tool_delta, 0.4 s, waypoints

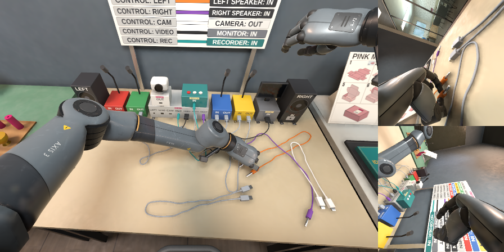R 268 206 427, 2 69 72, -93 -26 27, 11, tips 16 27 123, 25 65 125, 6 44 74, -13 41 67. L 226 585 320, 45 83 34, -75 15 64, 1, tips 17 -33 107, 25 -58 109, 6 -44 67, -13 -41 59. Base. Head 0 50. Camera 600, 0 77 64, 100 0 0

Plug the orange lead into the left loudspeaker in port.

R500501500500500500499t500500500i500500500m500500500r500500499 L462490442500499500499t501490496i499510495m500500497r500499499 B500500500
